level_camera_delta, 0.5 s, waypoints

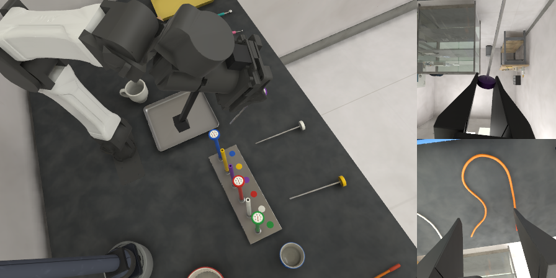R 195 606 -68, -1 100 2, -41 -2 91, 75. L 23 436 307, 79 56 26, -20 -16 97, 24. Camera 723, -13 88 45, 99 14 0

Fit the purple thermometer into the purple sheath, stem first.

R500500500 L457480439494516458499
